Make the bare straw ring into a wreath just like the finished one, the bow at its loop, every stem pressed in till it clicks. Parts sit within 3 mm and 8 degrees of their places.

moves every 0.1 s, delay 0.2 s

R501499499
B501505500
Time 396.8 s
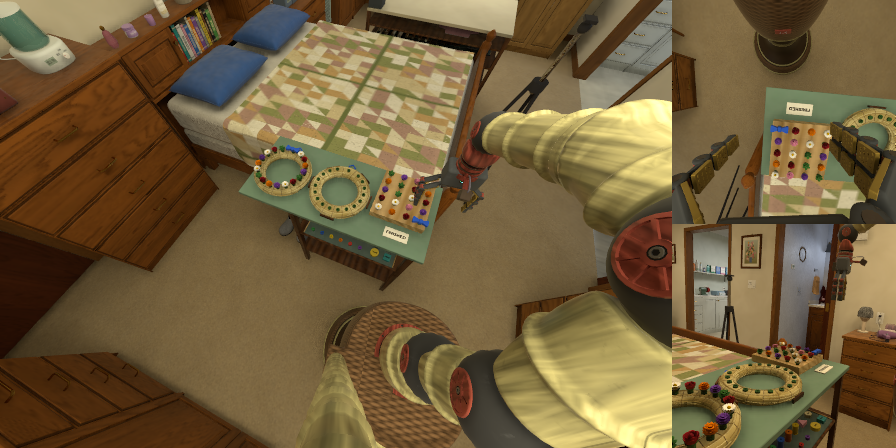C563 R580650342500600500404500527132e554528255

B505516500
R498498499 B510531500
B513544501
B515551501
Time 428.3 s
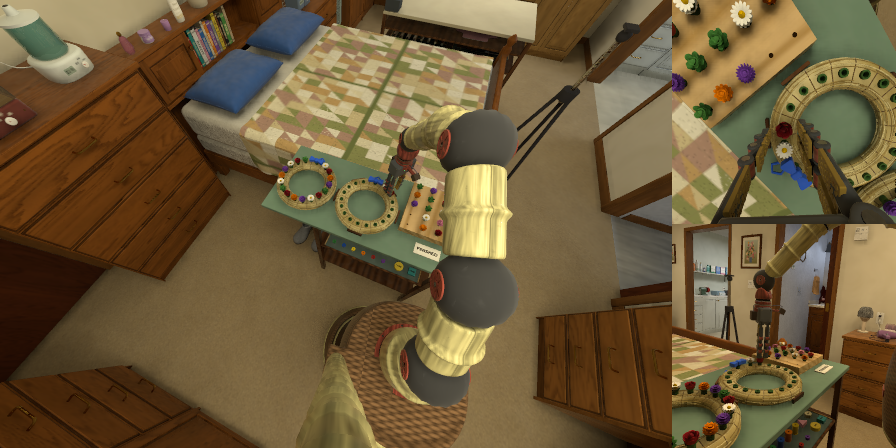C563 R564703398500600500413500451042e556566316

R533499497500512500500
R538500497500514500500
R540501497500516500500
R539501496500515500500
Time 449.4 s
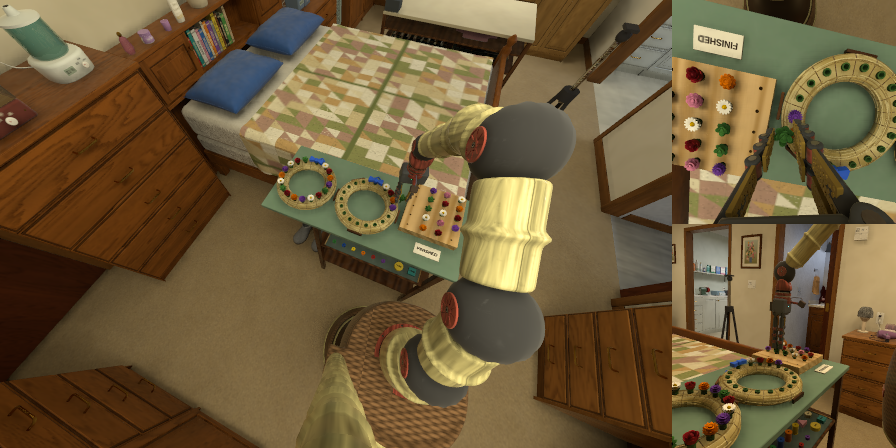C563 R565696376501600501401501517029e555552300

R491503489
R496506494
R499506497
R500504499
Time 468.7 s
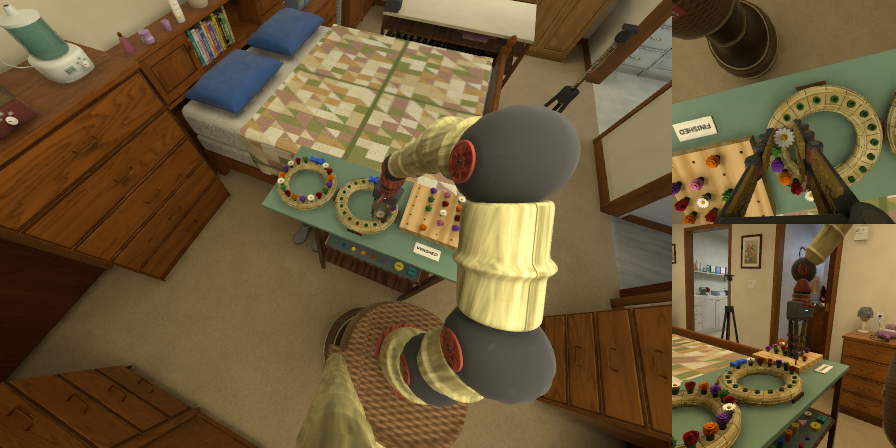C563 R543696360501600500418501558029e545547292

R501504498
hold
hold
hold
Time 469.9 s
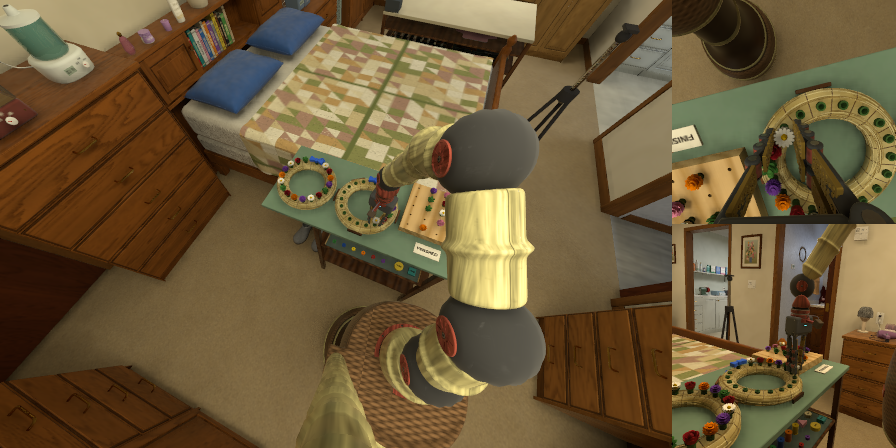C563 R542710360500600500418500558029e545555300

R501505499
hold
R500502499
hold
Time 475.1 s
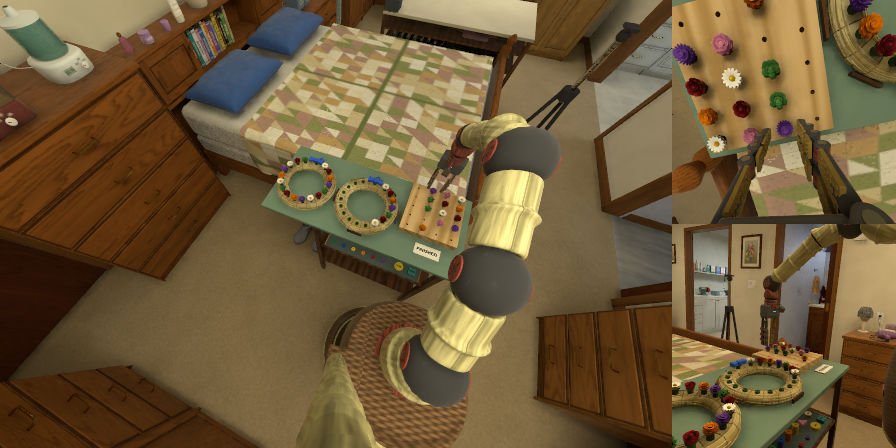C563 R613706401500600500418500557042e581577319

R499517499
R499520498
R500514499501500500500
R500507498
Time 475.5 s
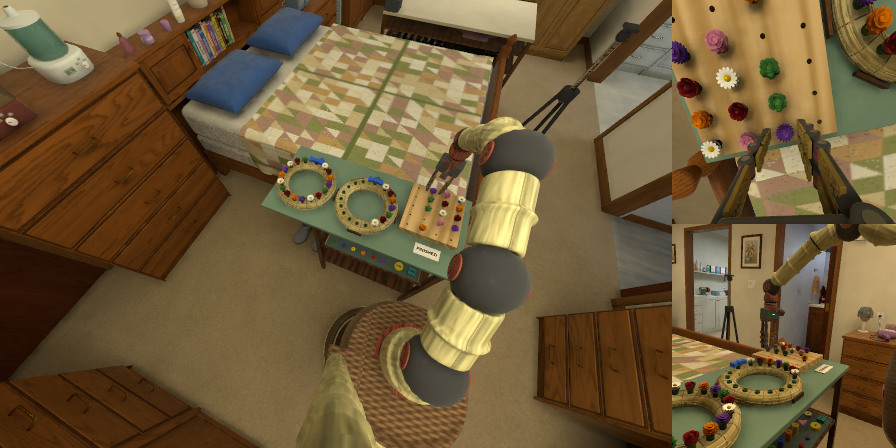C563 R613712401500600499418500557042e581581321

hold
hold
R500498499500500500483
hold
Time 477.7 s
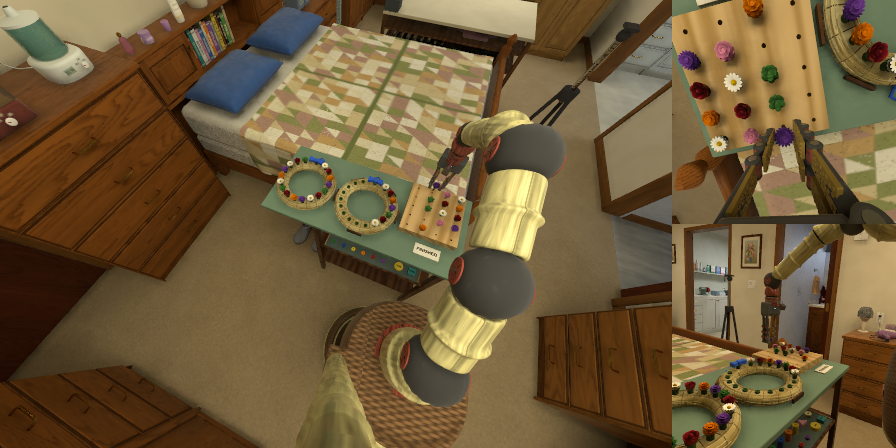C563 R610700399500600500418500557029e578571316

R453494475499505500500
R451497473499505500500
R450498473499505501500
R451497473500505501500
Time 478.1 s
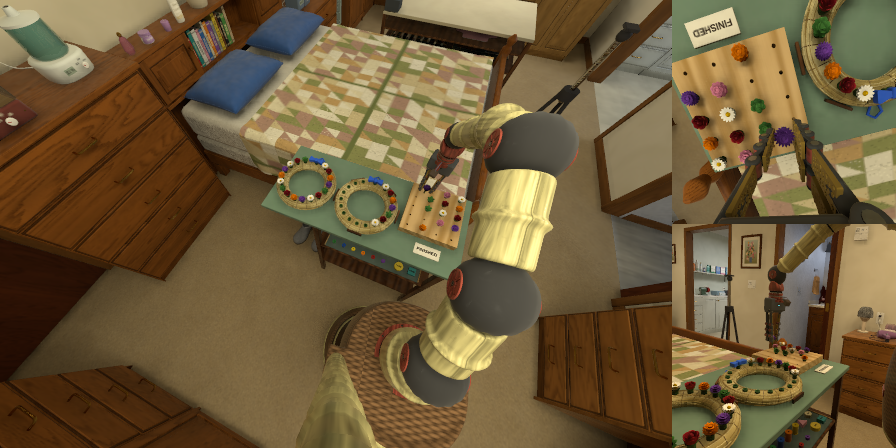C563 R595697391501600501421500562029e570563311

R451497472500505501500
R451497472500505501500
R451497472499505501500
R452497473499504501500
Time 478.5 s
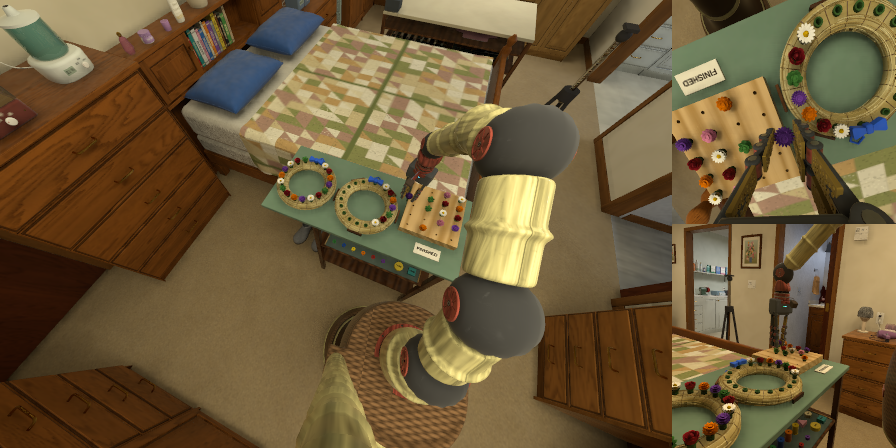C563 R574696381501600501426500567029e560556304

R452497473500504501500
R451497473500505501500
R452497473500505501500
R460498476499504501500
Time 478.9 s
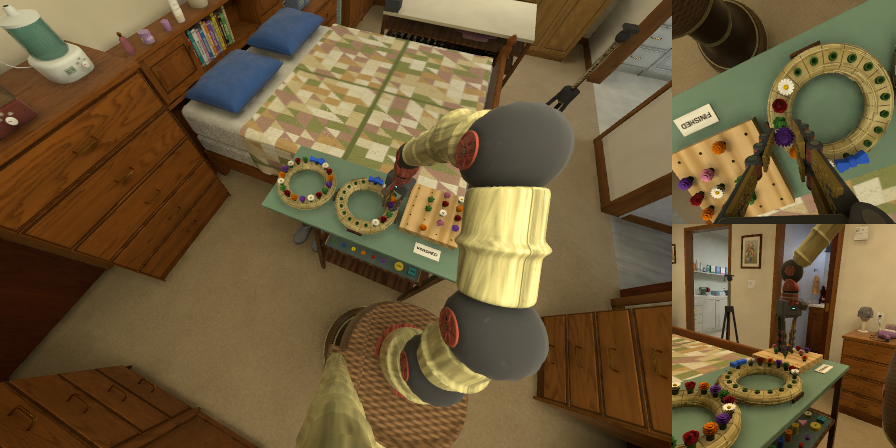C563 R551696368501600501431500573029e548549295

R469498482499503501500
R479500489500502501500
R488503493500502501500
R495506496
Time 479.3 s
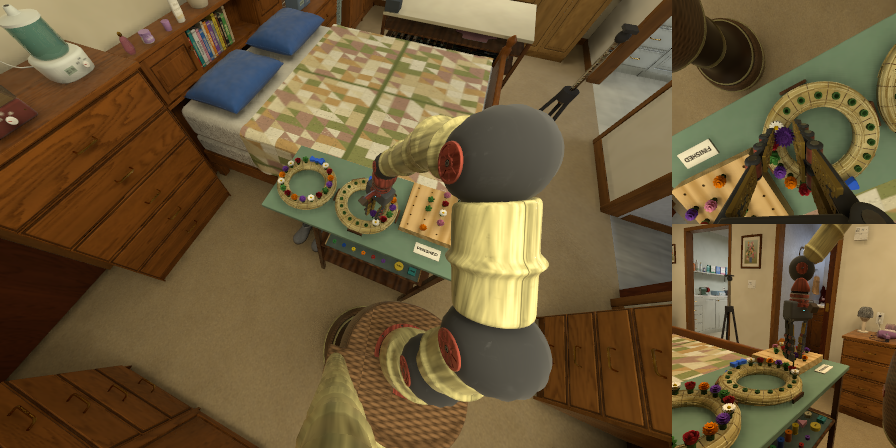C563 R535696360501600500436500576029e542547291

R499506498
hold
R500500499
hold
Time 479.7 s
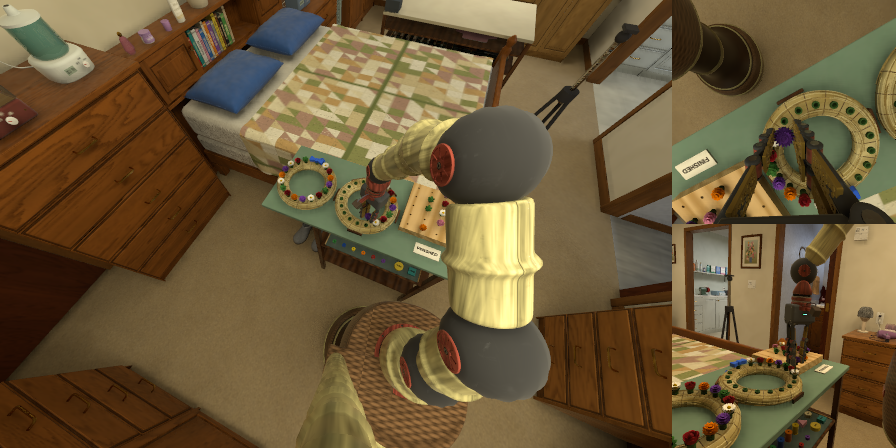C563 R532699359500600500437500577029e541548293

hold
R501498499
hold
R502498499
R502498499
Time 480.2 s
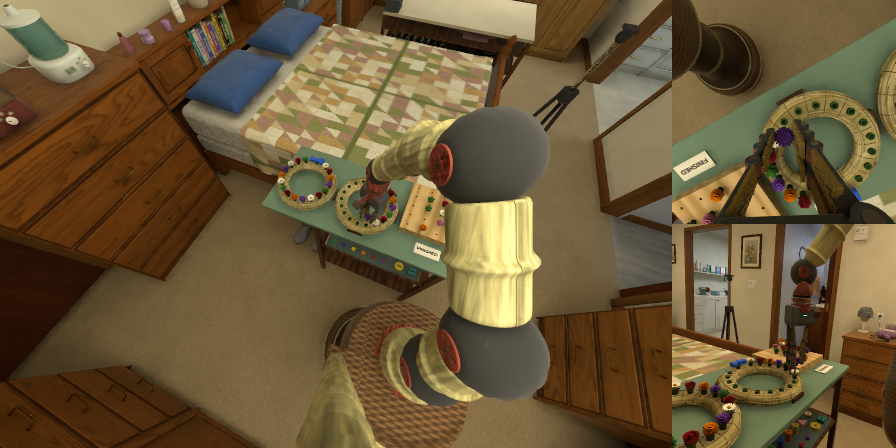C563 R532699359500600500437500577029e541548293

hold
hold
R500507499
R500516498
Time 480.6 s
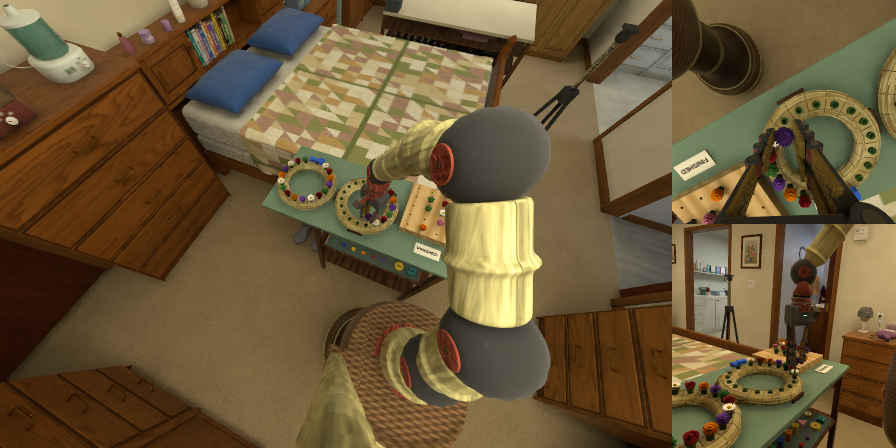C563 R533699359500600500437500577029e541548293

R500521498
R500518499
R500516499
R501515498
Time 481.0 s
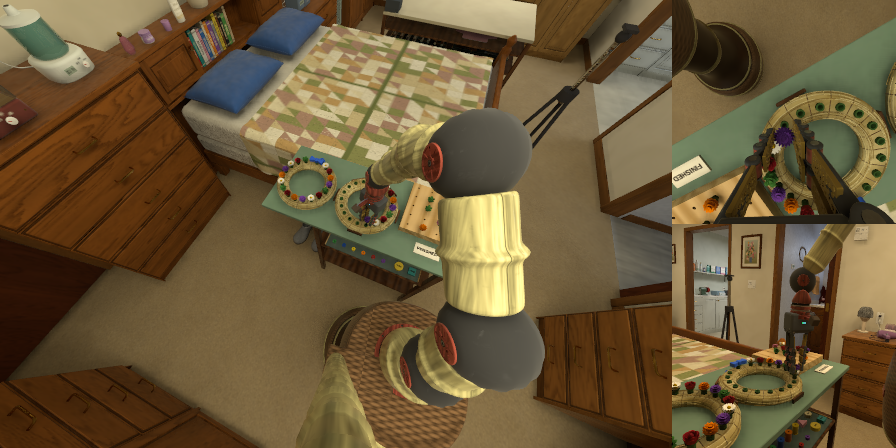C563 R532707359500600500437500577029e540552297

R501514498
R501511499
R501506499
hold
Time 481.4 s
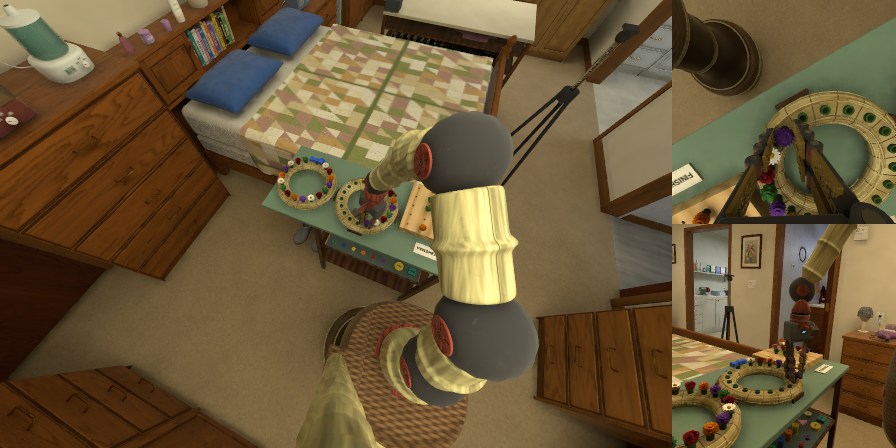C563 R532713359500600500437500577029e540556301

hold
R501500499
R501499499500500500513
hold
hold
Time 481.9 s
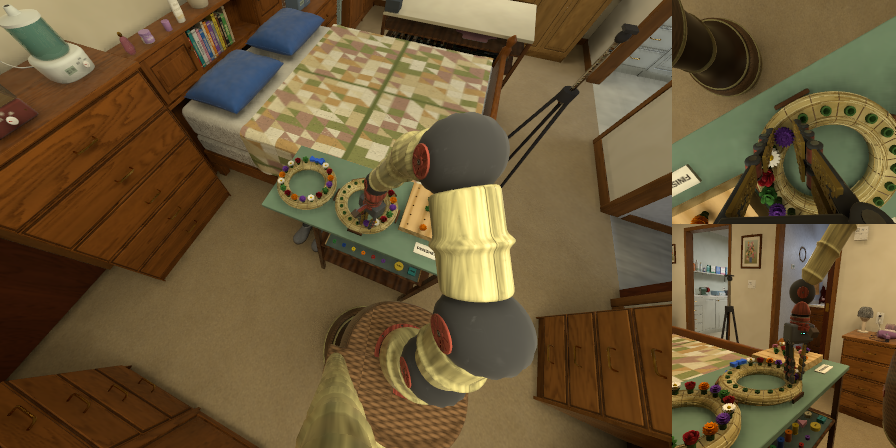C563 R532713359500600500437500577029e540556302

hold
hold
R500497498
hold
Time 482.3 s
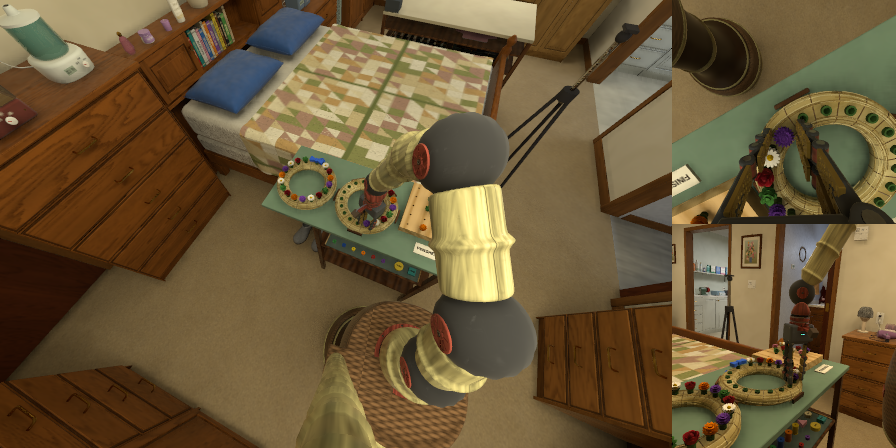C563 R532714359500600500437500577042e540556301

R500493499
R501488499
R501481499
R501477499
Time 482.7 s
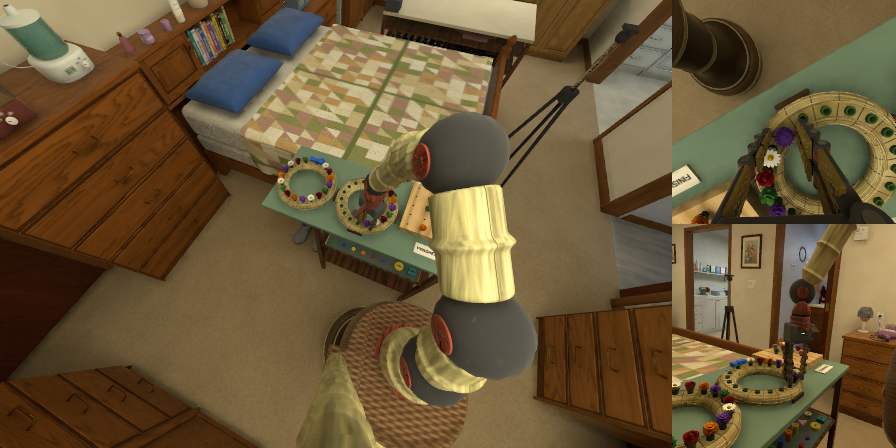C563 R532712359500600500437500577042e540555300

R505477499
R511482498
R522488497
R532494497
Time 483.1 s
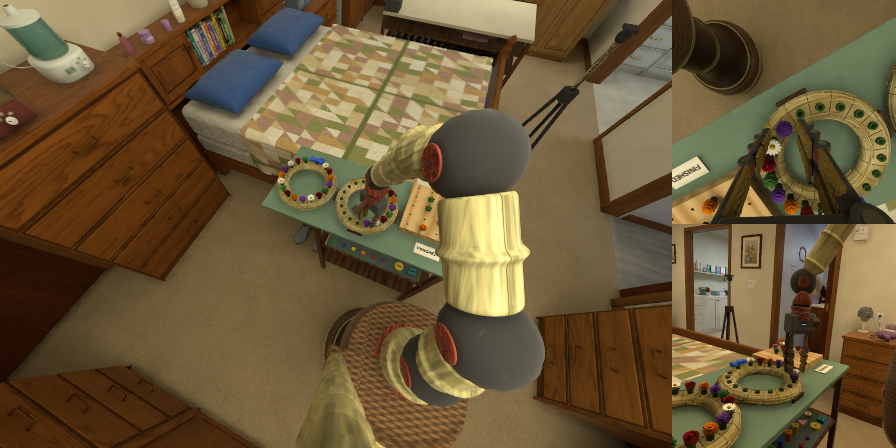C563 R534704359500600501436500577042e541550295

R541497496500499500500
R547498496
R550499495
R551500495
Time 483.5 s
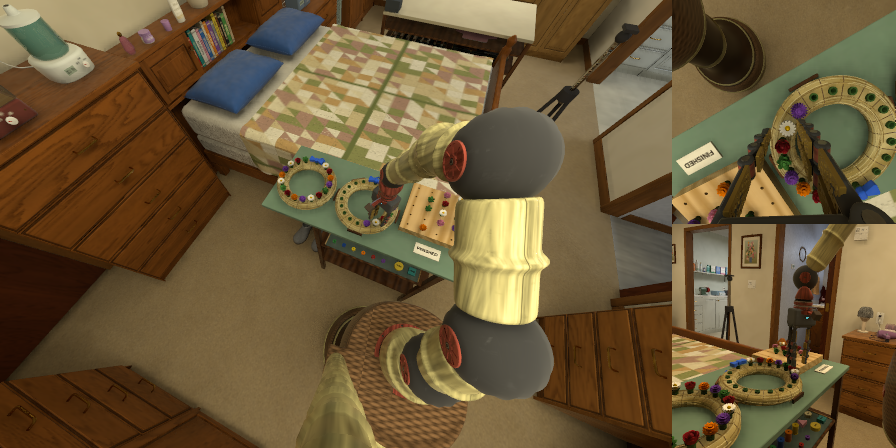C563 R548702358500600501436499577042e549549293

R550500495
R550500495499499499500
R551499495
R550499495
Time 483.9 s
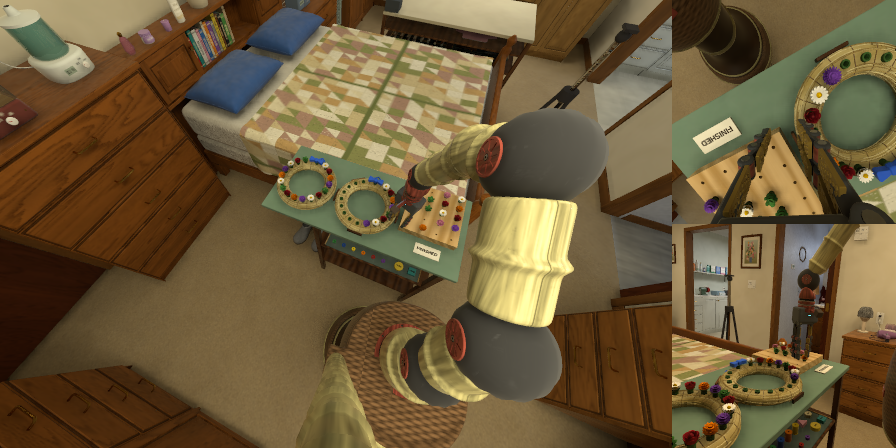C563 R568702356499600500436499577042e559550293

R543499495
R533500496
R522502497
R513504498
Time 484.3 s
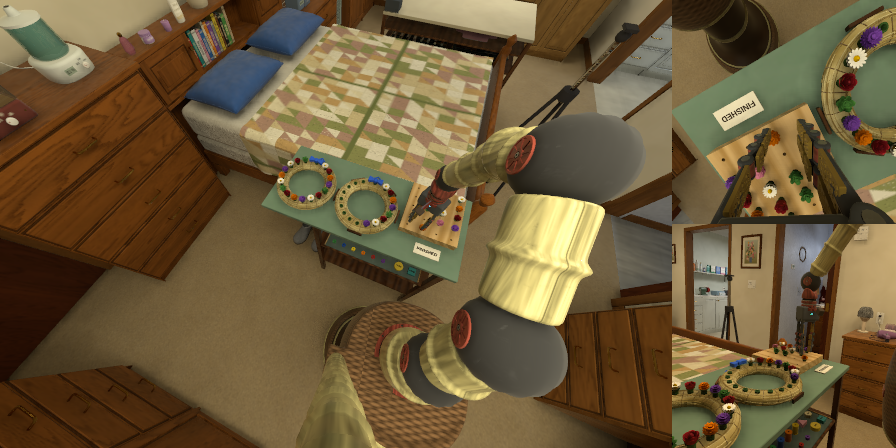C563 R586702354499600500435500576042e566550293

R506506499
R502506499
R500504499
hold
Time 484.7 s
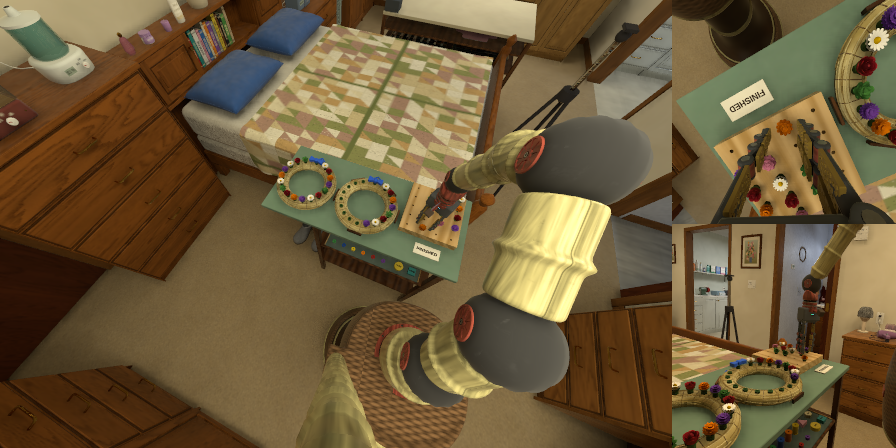C563 R593705354500600500435500576042e570553294

hold
hold
hold
hold
R500499499
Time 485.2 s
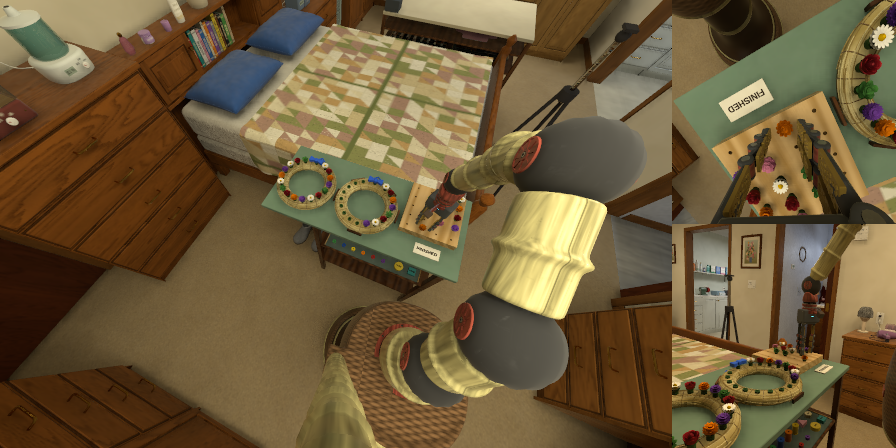C563 R592706354500600500435501576042e570553295

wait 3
R500508498
R500517498
R500520498
R501515500
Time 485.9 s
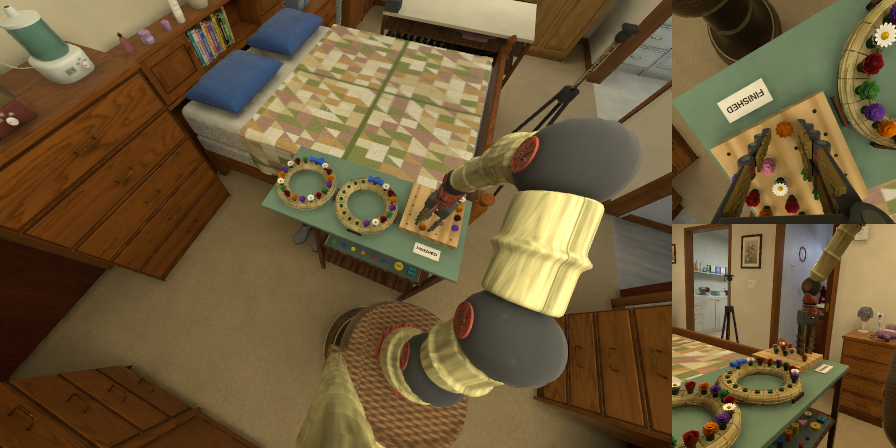C563 R592710354500600499435501576042e571555297

R500507499
hold
R500498499
R501498499501500500483
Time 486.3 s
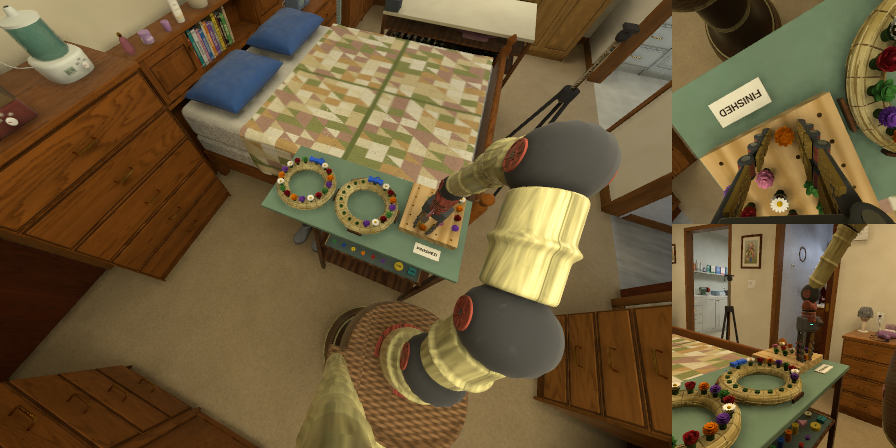C563 R592714354500600499435501576042e571558299

hold
R500499499
hold
hold
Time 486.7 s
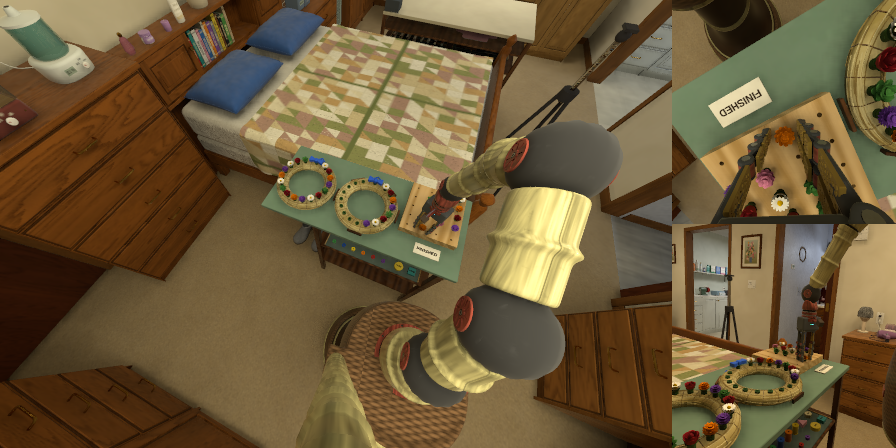C563 R592714354500600500435500576037e571558299

hold
hold
R501498499500500500493
R501497499500500500504
R500493499
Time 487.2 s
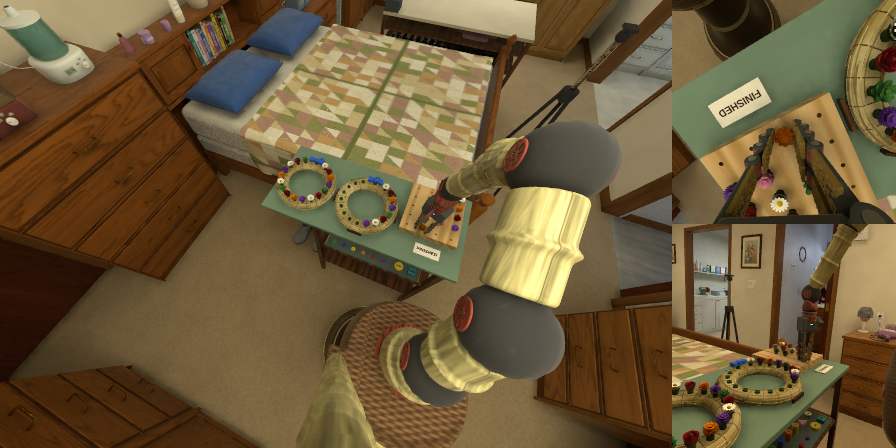C563 R592714354500600500435500576029e571558299

R500488499
R500481499
R500475499
R496472499
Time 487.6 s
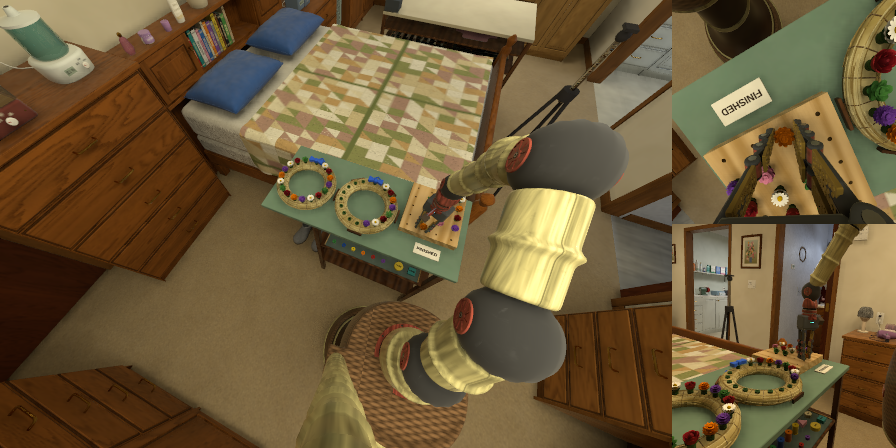C563 R592710354501600500435500576029e570555296

R490472500500501501500
R480477501500503501500
R470482503499505500500
R460490503499506500500
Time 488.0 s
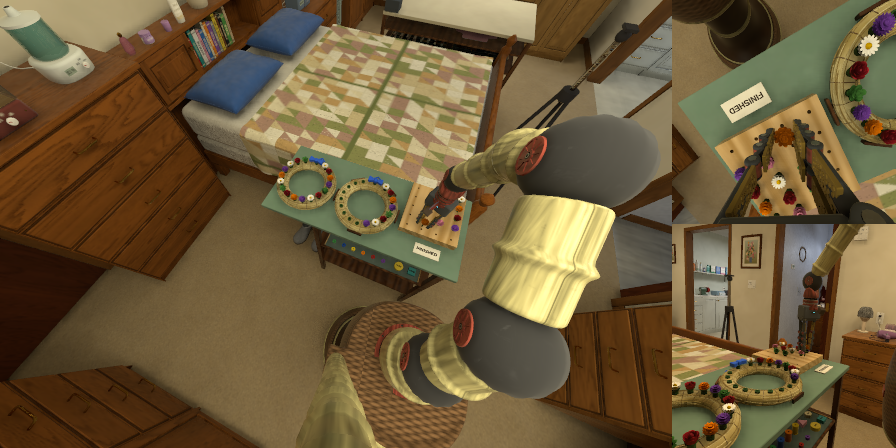C563 R588699355500600501437499577029e566549291

R454495504500507500500
R451498504500507501500
R451497504500507501500
R452497503500507501500
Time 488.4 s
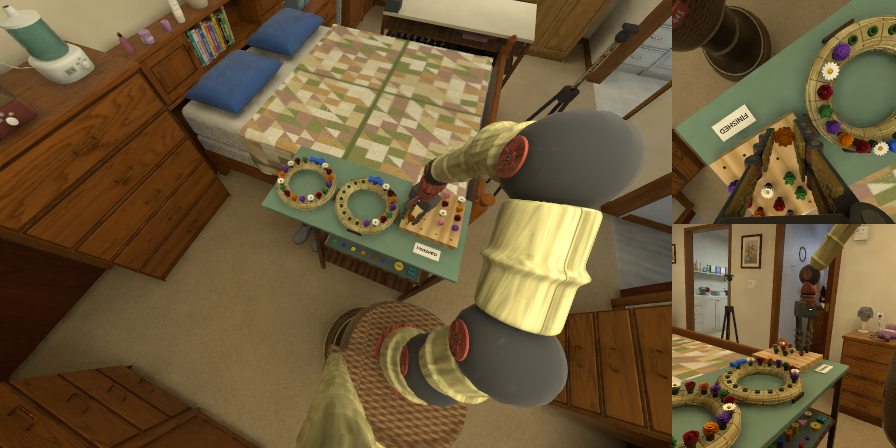C563 R572697356501600500444501583029e560547290

R452497503501508501500
R452497504501508501500
R452497504500507501500
R452497504500507501500
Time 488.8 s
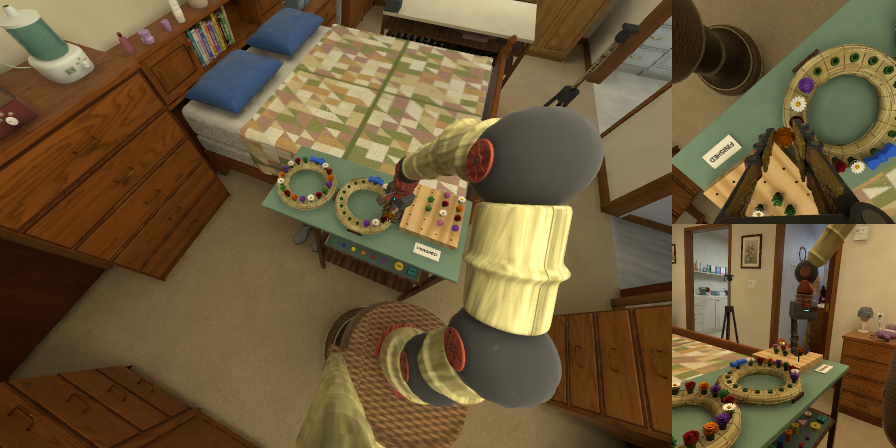C563 R549696359501600500454500589029e548547291

R453497504500507501500
R460498504500506501500
R469499503500505501500
R479500501501504501500
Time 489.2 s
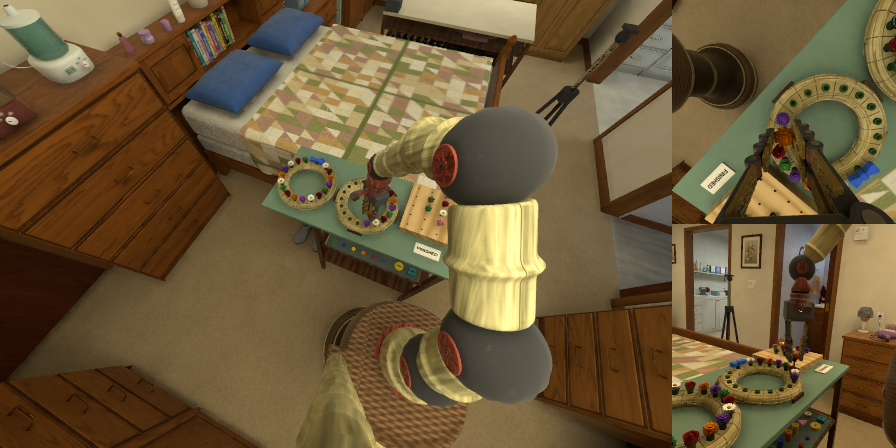C563 R530696361501600500463501593029e539548292

R488502500
R495505499500501501500
R499507499
hold
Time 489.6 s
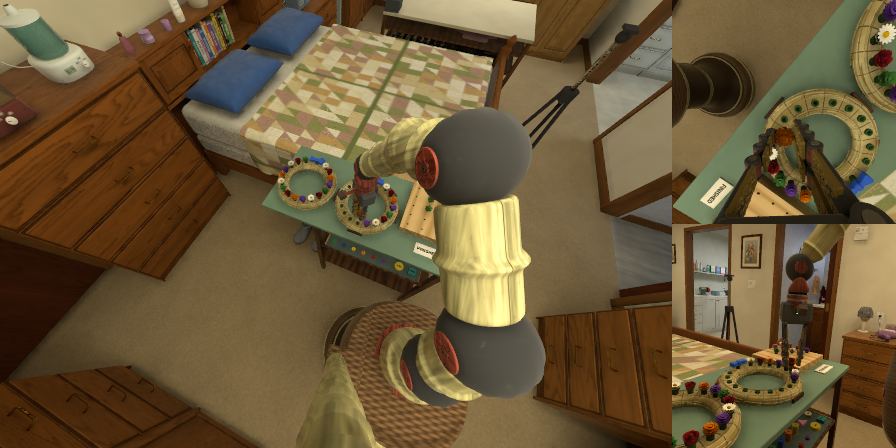C563 R523697362501600500466500594029e537548293

hold
hold
hold
R500508499
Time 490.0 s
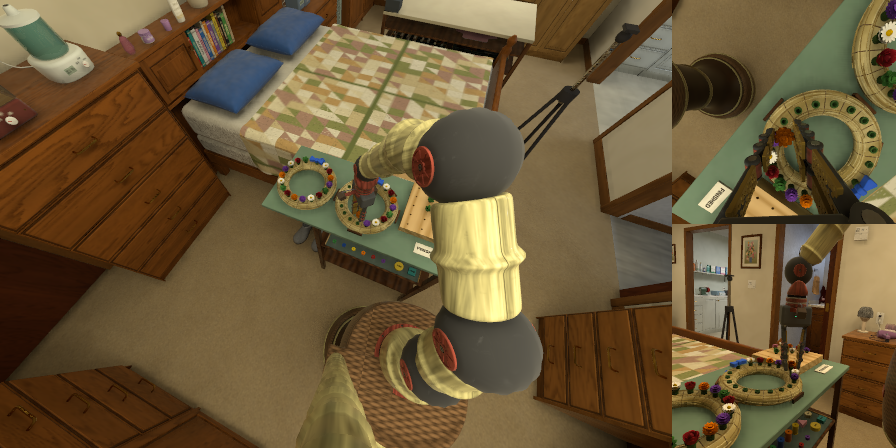C563 R523699362500600500467500594029e536550294

R499517499
R500521499
R500518499
R501516498
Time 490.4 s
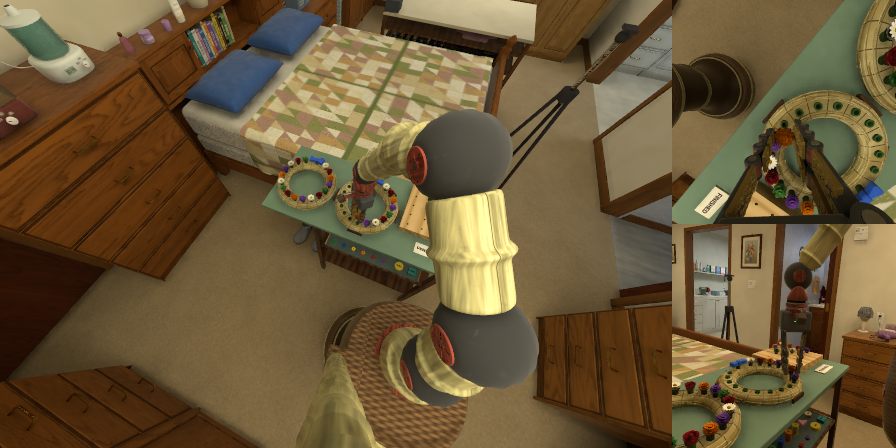C563 R523705362500600499467501594029e535553298

R501515498
R501514498
R501511499
R500505499
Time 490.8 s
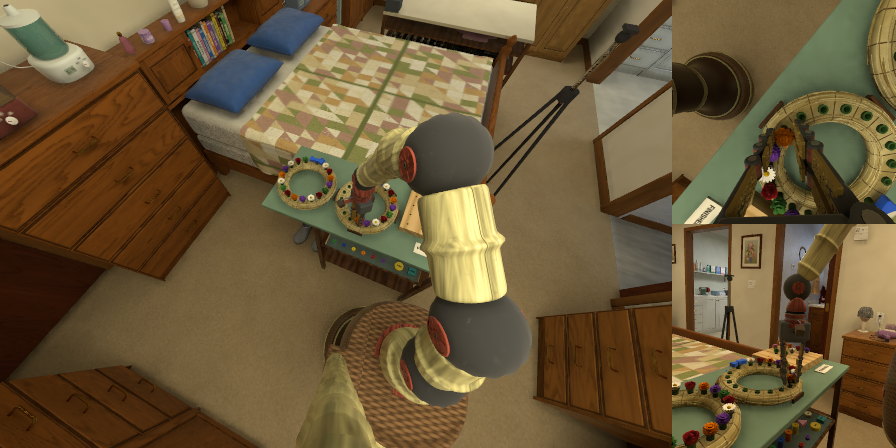C563 R523712362500600500467501594029e535557302

R500502499
hold
hold
R500500499
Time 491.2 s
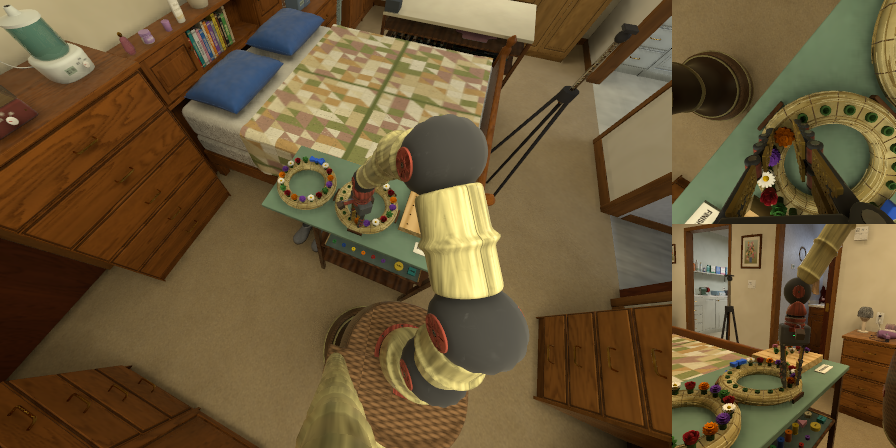C563 R523713362500600500467500594029e534558303

R500499499500500500513
hold
hold
hold
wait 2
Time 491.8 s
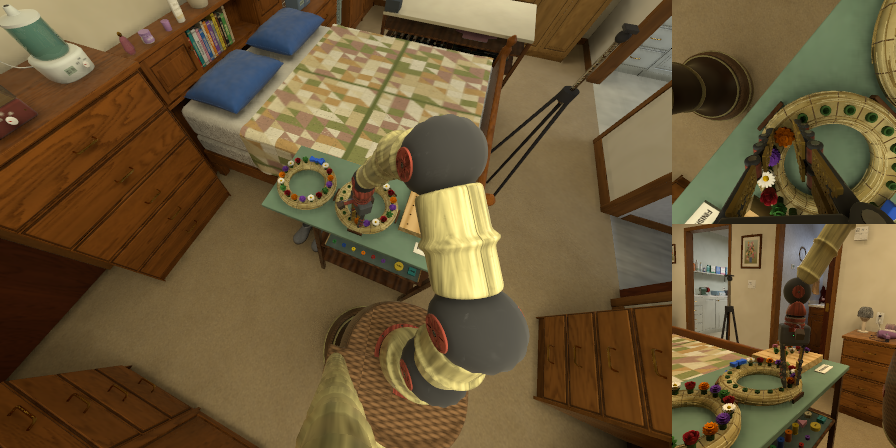C563 R523713362500600500467500594029e534558302

hold
hold
R501497499
R501493499
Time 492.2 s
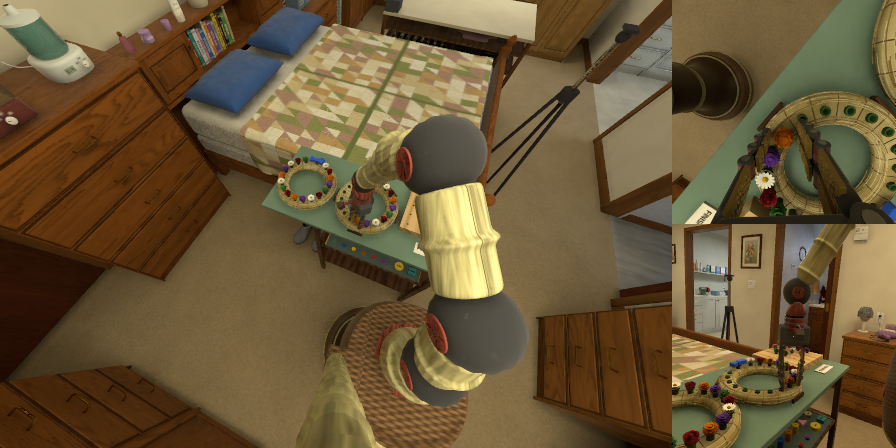C563 R523713362500600500467500594042e534558302

R501488499
R501481499
R501477499
R506477500500499500500
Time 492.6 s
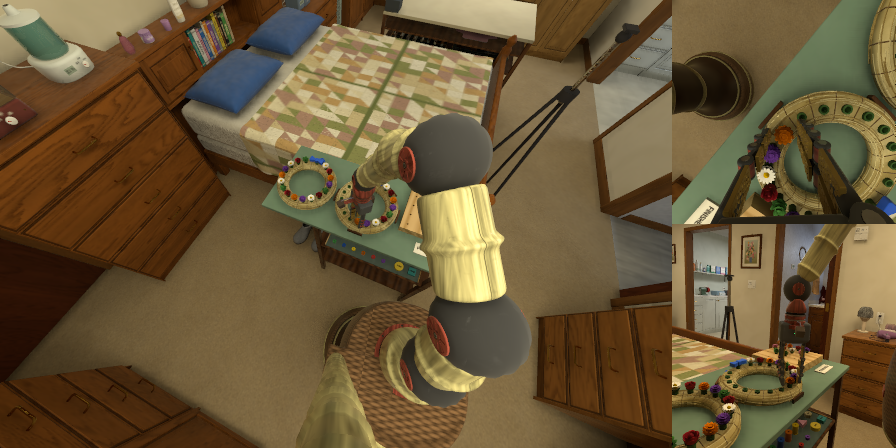C563 R523710362500600500467500594042e535557301

R512482501500497500500
R523488504500494500500
R534494506500492500500
R545497509500490500500
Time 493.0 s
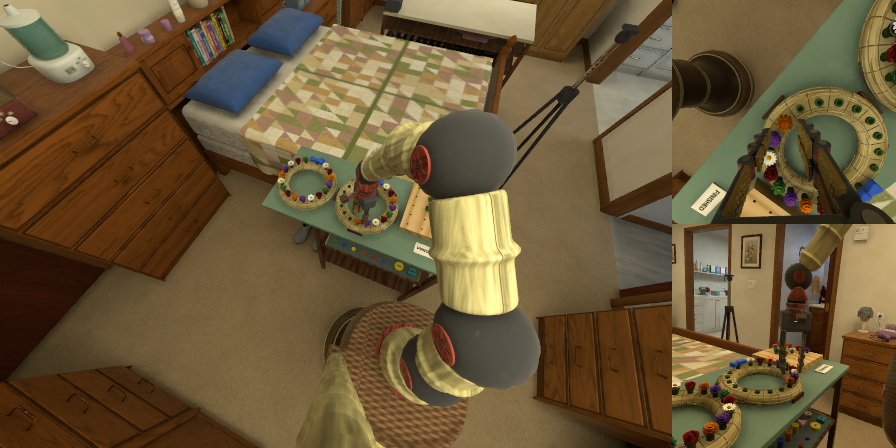C563 R526702362500600500464500593042e537552297

R551498511500489500500
R554499511500488500500
R555500510500487500500
R555499510500487499500
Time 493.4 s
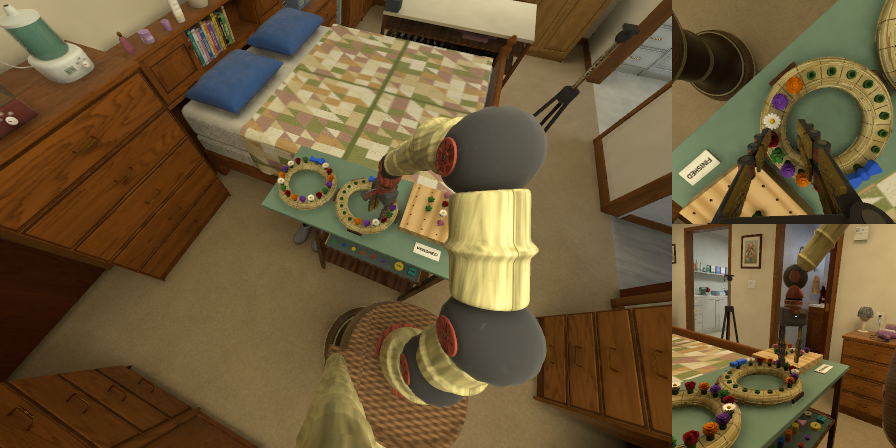C563 R548702367499600500448500586042e548552299

R555499510501488499500
R555500511501488499500
R555499511500487499500
R555499511500487499500
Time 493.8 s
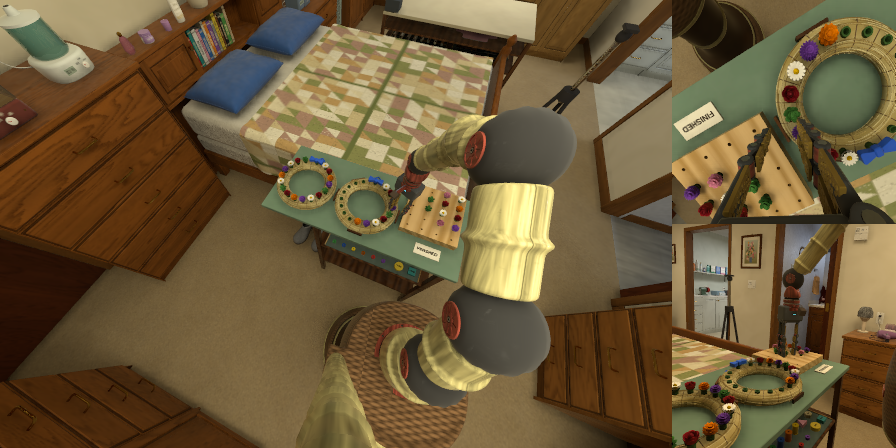C563 R571702372499600500434499575042e559555301

R555499511500488499500
R554500510500488499500
R554499511501487499500
R555499511501487499500
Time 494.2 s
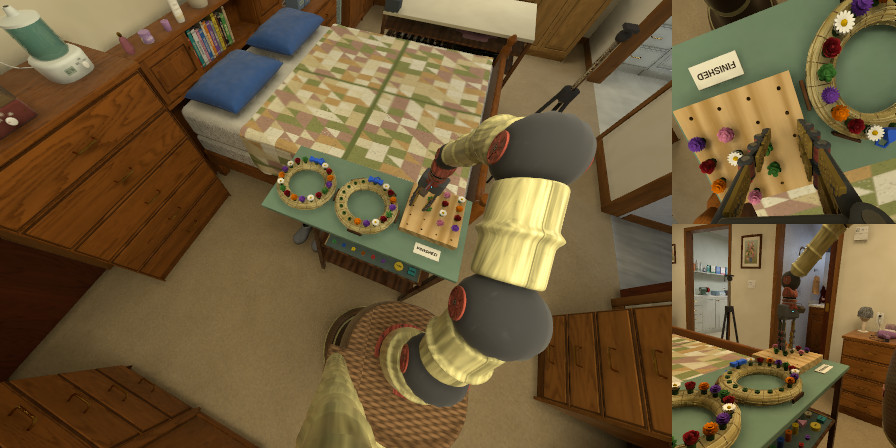C563 R594702376499600499421500561042e571560305

R554499511501488499500
R546499509500490500500
R535499507500492500500
R523501504501494499500
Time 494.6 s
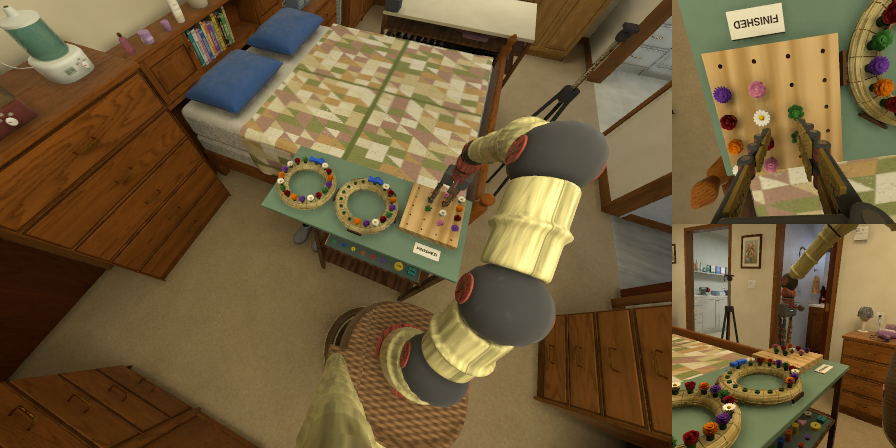C563 R616703381499600500412499547042e581566308

R514503502
R505506500500499499500
R501507500
R499504500
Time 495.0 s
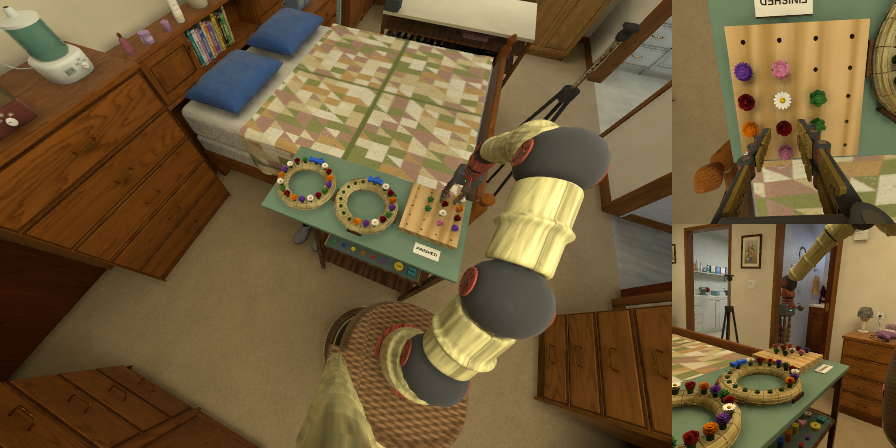C563 R623705382499600500409499542042e585569309

hold
Re501499505
hold
hold
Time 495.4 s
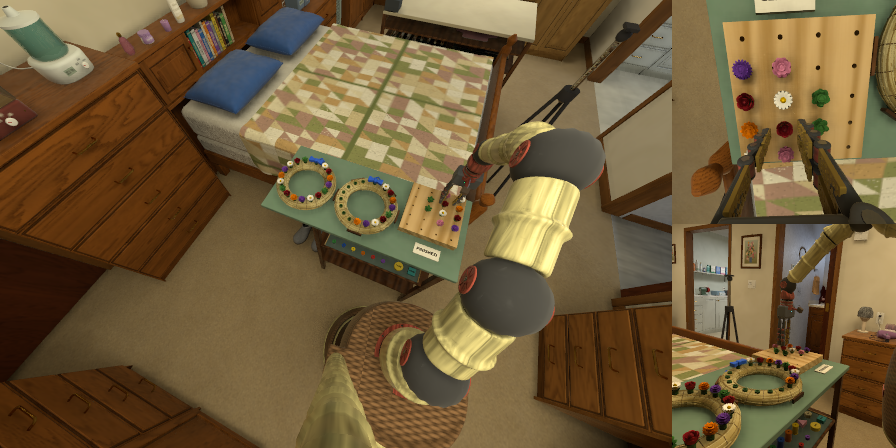C563 R623706382500600500409500541042e586570310

R500509499
R500517499
R499520498
R500514500
